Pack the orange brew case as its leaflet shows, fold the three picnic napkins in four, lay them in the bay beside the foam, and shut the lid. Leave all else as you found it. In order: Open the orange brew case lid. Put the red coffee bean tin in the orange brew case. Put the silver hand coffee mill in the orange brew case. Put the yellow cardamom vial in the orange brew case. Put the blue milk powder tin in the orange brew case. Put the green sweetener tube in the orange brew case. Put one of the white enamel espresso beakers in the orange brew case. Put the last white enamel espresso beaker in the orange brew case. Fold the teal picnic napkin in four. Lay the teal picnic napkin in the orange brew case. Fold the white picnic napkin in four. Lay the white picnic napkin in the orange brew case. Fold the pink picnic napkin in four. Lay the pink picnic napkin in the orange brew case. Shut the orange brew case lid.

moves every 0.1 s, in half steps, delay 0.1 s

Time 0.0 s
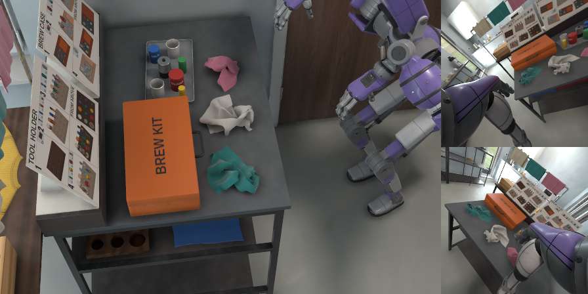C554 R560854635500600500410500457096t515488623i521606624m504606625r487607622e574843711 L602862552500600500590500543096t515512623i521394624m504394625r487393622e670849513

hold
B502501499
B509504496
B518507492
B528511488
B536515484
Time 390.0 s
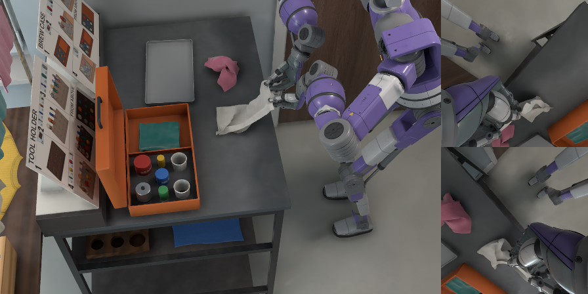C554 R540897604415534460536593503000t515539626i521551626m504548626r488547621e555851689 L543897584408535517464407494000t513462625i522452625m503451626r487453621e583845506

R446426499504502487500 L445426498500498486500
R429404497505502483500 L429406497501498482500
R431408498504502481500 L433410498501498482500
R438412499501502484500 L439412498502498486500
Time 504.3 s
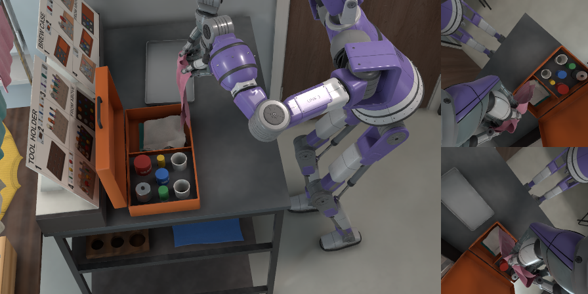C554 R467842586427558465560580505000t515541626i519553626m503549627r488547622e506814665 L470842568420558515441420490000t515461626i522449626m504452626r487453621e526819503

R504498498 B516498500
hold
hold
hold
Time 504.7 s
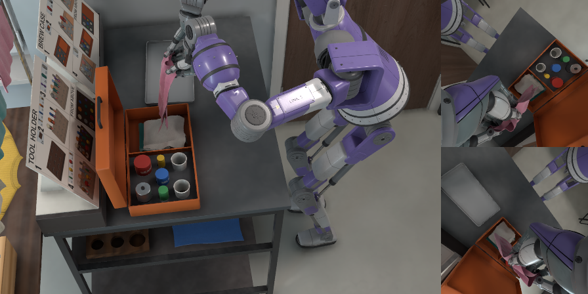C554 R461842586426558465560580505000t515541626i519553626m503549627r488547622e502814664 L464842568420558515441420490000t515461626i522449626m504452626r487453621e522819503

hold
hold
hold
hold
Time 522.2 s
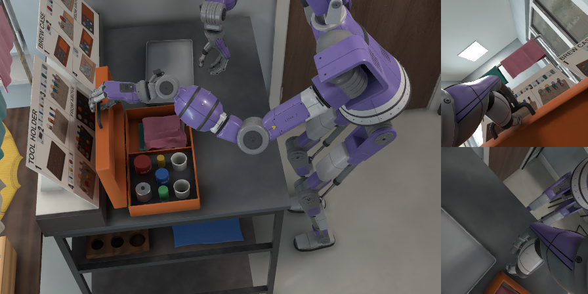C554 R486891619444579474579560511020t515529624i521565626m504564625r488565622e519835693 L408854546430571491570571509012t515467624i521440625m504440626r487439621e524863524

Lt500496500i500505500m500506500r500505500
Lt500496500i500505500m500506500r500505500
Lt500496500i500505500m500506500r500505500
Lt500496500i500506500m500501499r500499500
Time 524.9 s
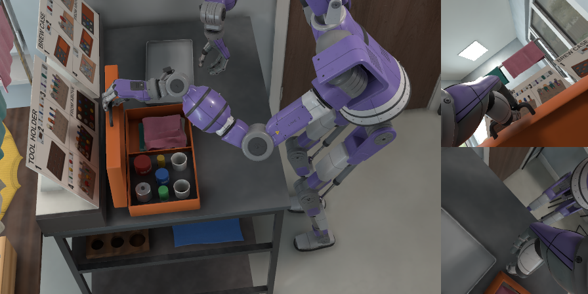C554 R486891619444579474580560511020t515529624i521565626m504564625r488565622e519835693 L418853547431572491571569509000t515461624i520449624m504450625r488446621e529868520

L550494505500500497500i500505498
L551496507501500496500
L553498508e521514484
L554500507501500496500e521514484
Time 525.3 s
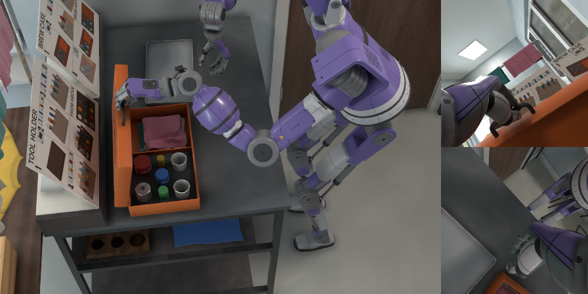C554 R486891619444579474580560511020t515529624i521565626m504564625r488565622e520835693 L428853548433574492573568509000t516462624i521449624m504450625r488446621e533872517

L554502507e522516485
L555508505500500494500e525518488
L555510505e525518488
L555512505501498496500e527520489
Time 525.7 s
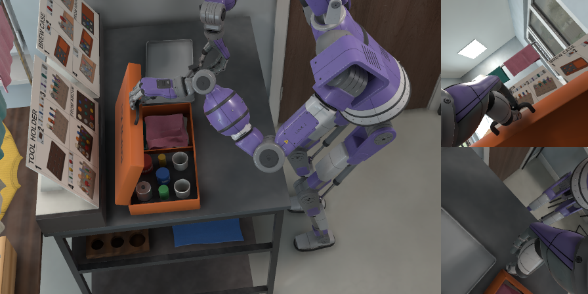C554 R486891619444579474580560511020t515529624i521565626m504564625r488565622e520834693 L438855550435575492575566509000t516462624i521449624m504450625r488446621e538876514

L555516505501498496500t500483493i500504498e528520491
L551516504e529518489
L551520504500500494500i500504499
L551524504i499504499
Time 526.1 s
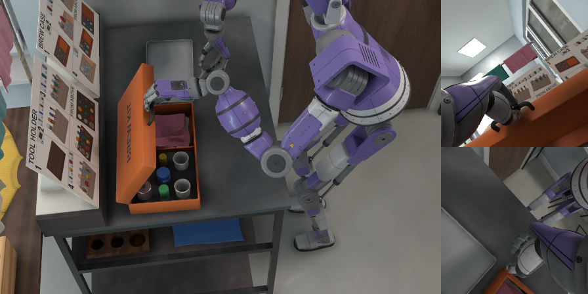C554 R486891619444579474580560511020t515529624i521565626m504564625r488565622e520835693 L448860551436576492576565510000t517460624i521449624m504450625r488445621e544880513

L550526503500500494500t499485494
L548528501i499505498r500503499
L547530503501500496500
L545532504501498496500t499486495i500506498
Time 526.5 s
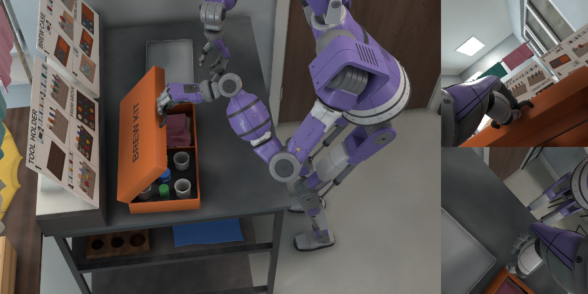C554 R486891619445579474580560511020t515529624i521565626m504564625r488565622e520835693 L458865552438578492577563510000t517459623i521448625m504450625r488445622e552884511

L543536504500498494500m500502499
L543538504500498494500i499507498r500504498
L541540506e539516493
L538542506501498496500i499508497e539516493
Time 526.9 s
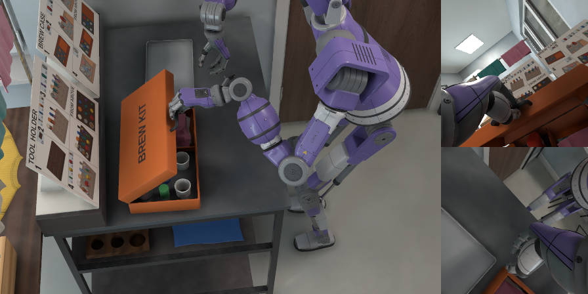C554 R486891619444579474580560511020t515529624i521565626m504564625r488565622e520835693 L466873553440579492579561511000t516458623i521448625m504450625r487445621e560888511

L536544506501498496500t500486494i499509496e538516497
L534546505m500504498e541516500
L531546505500496497500r501503499e541514500
L527544503e538512500
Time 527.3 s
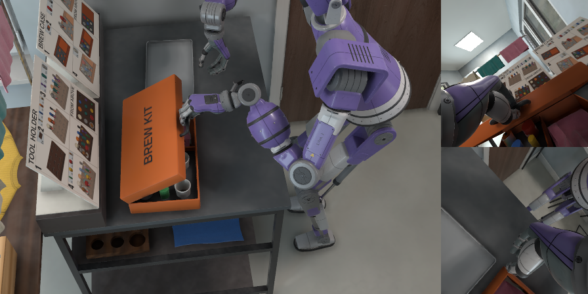C554 R486891619444579474580560511020t515529624i521565626m504564625r488565622e520835693 L473881554441580492579560512000t515458623i520449625m504451624r487446621e568891510

L524544503e537510502
L523546505500498497500t502487495e537510502
L520544505e533508503
L516546504500498500500e530508503
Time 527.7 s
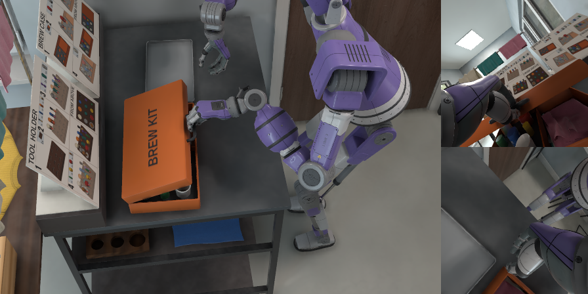C554 R486891619444579474579560511020t515529624i521565626m504564625r488565622e520834693 L477890554441581490579559513000t515458623i520449625m504452624r488447621e575892510

L514544502500498500500e526508502
L510536501t502487495r500501500e521506504
L507532501500498500500e519504504
L507528501e516502504
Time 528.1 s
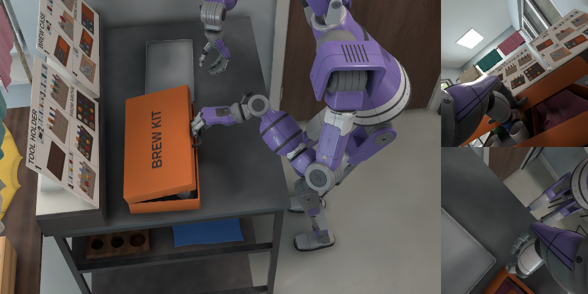C554 R486891619444579474579560511020t515529624i521565626m504564625r488565622e519835693 L480898555442580490579559514000t515457623i520449625m504452624r488448620e580894511

L507524501500498500500e511502502
hold
hold
hold
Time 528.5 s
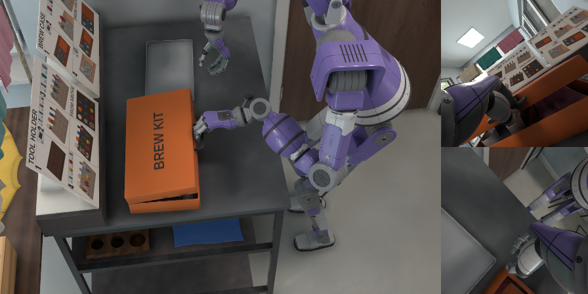C554 R486891619444579474580560511020t515529624i521565626m504564625r488565622e519835693 L481902555442580489579559515000t515457623i520449625m504452624r488448621e581894511

L500508500499500501500
L503516500499502504500
L506522500499502507500
L506522500499502507500
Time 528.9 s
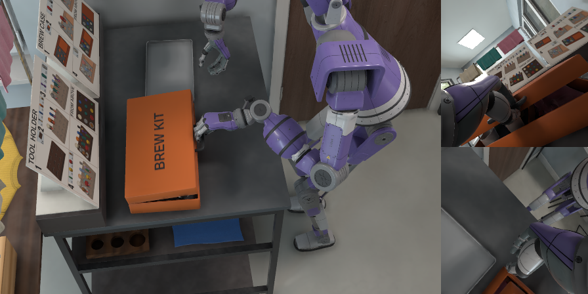C554 R486891619444579474579560511020t515529624i521565626m504564625r488565622e519835693 L482905555439579489577562514000t515457623i520449625m504452624r488448621e584894511

L506522500499502507500
L506522500499502507500
L504520501499502507500t501495498i501504499m500501500r500499500
L504520501500502506500t500501500i501500500m500499500r500499501
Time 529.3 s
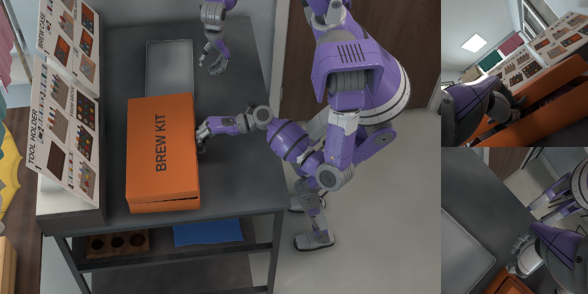C554 R486891619444579474579560511020t515529624i521565626m504564625r488565622e519835693 L482909555435575489574566512000t515457623i520448625m504452624r488448621e587894511

L504516501500502503500
L503514500r500499501
L500510500500502500500t500496499i500502499r500501500
L500508500t501489496i499506498m500502499
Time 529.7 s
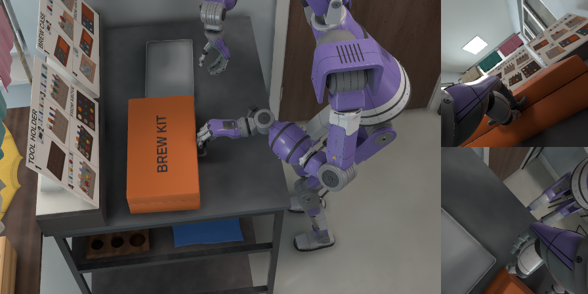C554 R486891619444579474579560511020t515529624i521565626m504564625r488565622e519835693 L483912555434575490574567511000t515460623i521448625m504451624r488447622e589894511

L501506499t502485494i499508496m500504498r500502499
L500504500t501490496i499506498m500503499
Lt501500500i500501500m500500501r499500500
Lt501495499i500504499m500501500r500499500
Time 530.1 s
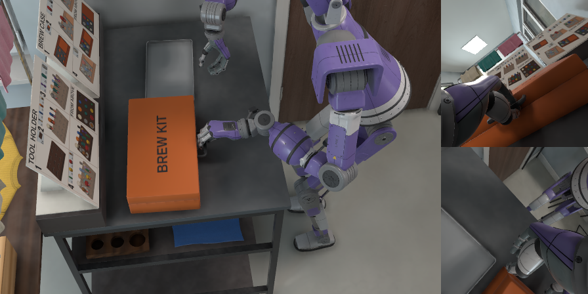C554 R486891619444579474579560511020t515529624i521565626m504564625r488565622e519835693 L483913555434575490574567511000t515458623i521448625m504451625r487449621e589894511

Lt502489496i499508497m501503499r500501500
Lt502486495i499509496m501503498
Li499509496
Lm500503498
Lr500501500
hold
Lt502491497i499506498m500501499r500499500
L503498500t501498499i500502499m500498500r500497500
L504496501t500509501i500493500m500491500r500491500
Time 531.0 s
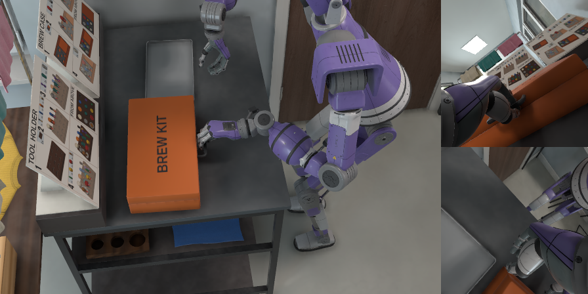C554 R486891619444579474579560511020t515529624i521565626m504564625r488565622e519835693 L483913555434575490574567511000t515456623i521448625m504450624r488449621e589894511

L504494501t500506502i500496500m500495501r500495501
L504494501t500509501i500493500m500491501r500492501
L506494500t500509500i500492500m500488501r500491501
L506494500t500508500m500489500r500492500
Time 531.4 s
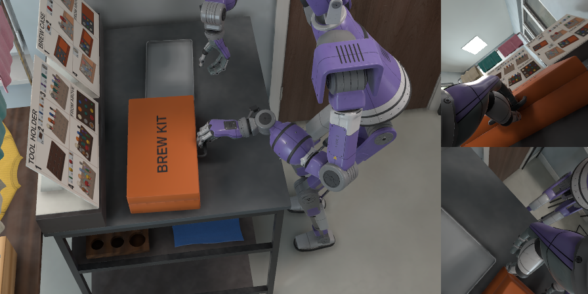C554 R486891619444579474579560511020t515529624i521565626m504564625r488565622e519835693 L484912556434575490574567511013t515467624i521439625m504441624r487438622e590894511

L506494500m500489501
L507490501m500491502
L511486502
L519478504m500500501
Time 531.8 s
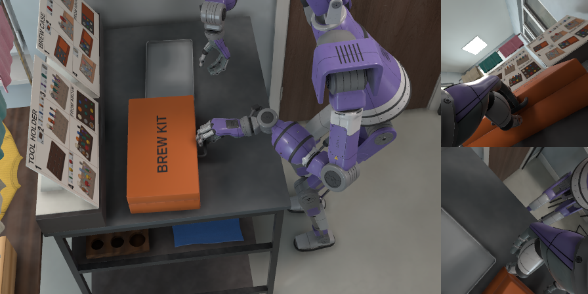C554 R486891619444579474579560511020t515529624i521565626m504564625r488565622e519835693 L486910556434575490574567511023t515471624i521436625m504431626r487435622e591894511

Rt500498500i500502500m500502500r500502500 L526470502t500502500i500497501m500501500r500498500
R504496501t500492500i500508500m500508500r500508500 L530460503500500503500t500508500i500491500m500496499r500492500
R511490502t500487500i500513500m500513500r500513500 L531450505497500509500t500502500i500497500m500501499r500498500
R514484502t500483500i500516500m500517500r500515500 L529440508498500514500t500506500i500494500m500496500r500494500e513496495
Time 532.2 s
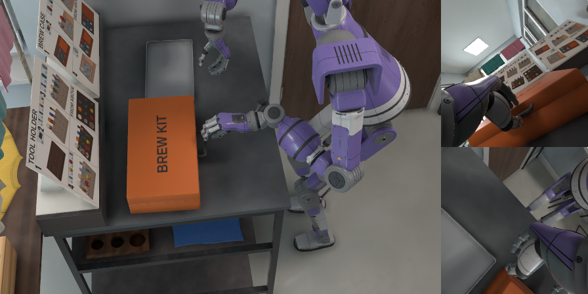C554 R487890619444579474579560511034t515522624i521572626m504571625r488572622e520834693 L492902556432573490572568511031t515476624i521430625m504430625r487430622e595893510

R516484504t500482500i500517500m500518500r500517500 L526434510498500517500t500509500i500492500m500492500r500492500e510498498
R514486502t500482500i500518500m500518500r500517500 L517442514498500517500t500515500i500486500m500485500r500487500e506502505
R514486502t500482500i500516500m500518500r500519500 L510452515496500519500t500517500i500483500m500483500r500486500e505504510
R514486502t500483499i500514499m500518500r500519499 L506460514498500517500t500518500i500482500m500482500r500483500
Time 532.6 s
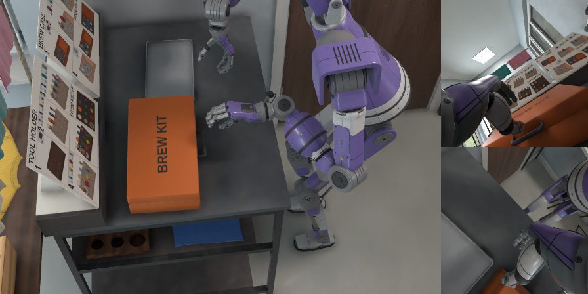C554 R490886620444579474579560511078t515500624i521594626m504594625r488594622e521833695 L495889559424564489563577509057t515489625i521417625m504417625r487418622e596893510

R514486505t500487499i500509499 L506464514498500517500t500518500i500482500m500482500r500483499
R510490504i500507499 L505476510498500511500t501518499i500484499m500482500r500480500
Ri500505499r500502500 L502490504i500489499
Lr500492500
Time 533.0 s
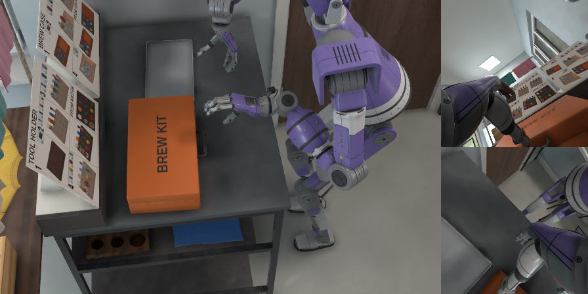C554 R492884621444579474579560511096t515488623i521605624m504606625r488607621e522832696 L496884561419557488557582508096t515510624i521396625m504395626r487395622e596894512

R499500499
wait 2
Li500498499
hold
L500502500
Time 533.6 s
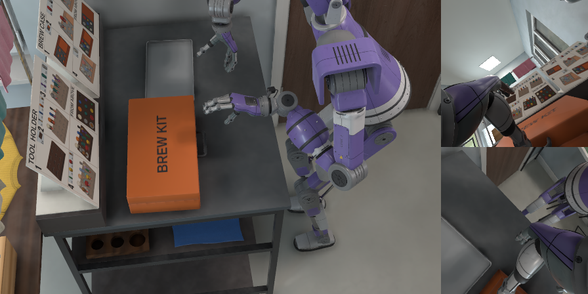C554 R492884620444579474579560511096t515488623i521606624m504606625r488607621e522832696 L496884561419557488557582508096t515512623i521397625m504394626r487393622e596894512

L500504500
hold
hold
hold
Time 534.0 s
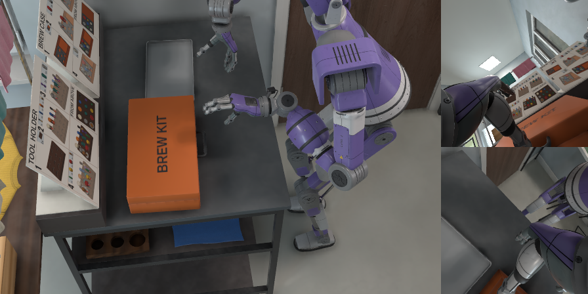C554 R492884620444579474579560511096t515488623i521606624m504606625r488607621e522832696 L496884561419557488557582508096t515512623i521399626m504394626r487393622e597894512

hold
hold
hold
hold
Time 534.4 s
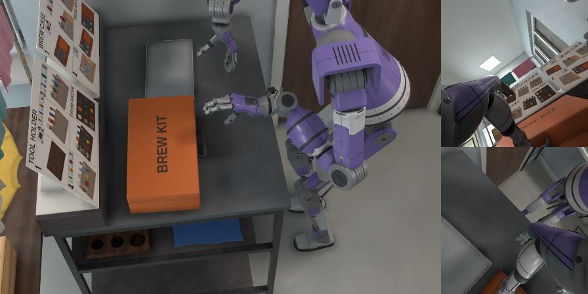C554 R492884620444579474579560511096t515488623i521606624m504606625r488607621e522832696 L496884561419557488557582508096t515512623i521399626m504394626r487393622e597894512

hold
hold
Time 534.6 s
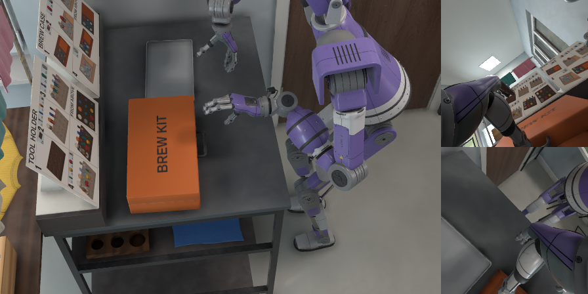C554 R492884620444579474579560511096t515488623i521606624m504606625r488607621e522832696 L496884561419557488557582508096t515512623i521399626m504394626r487393622e597894512

hold
hold
hold
hold
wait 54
done
